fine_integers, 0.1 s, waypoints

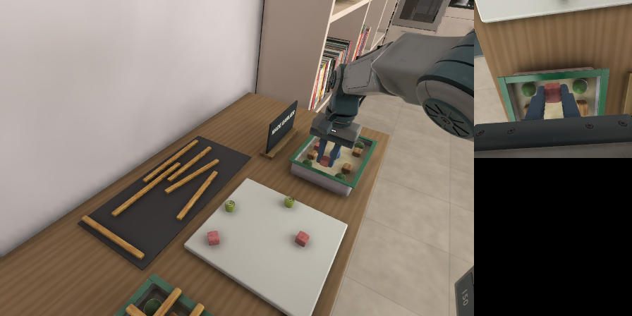R 518 -248 86, 0 0 -100, 100 -8 0, 23. Base. Camera 458 387 537, 37 -70 -62, -87 -49 4
51827,-24800,8550,-23079,-21244,-20,2253,0,0,0

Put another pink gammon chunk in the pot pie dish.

51746,-26291,7840,-23111,-21258,-2,2043,1,1,2
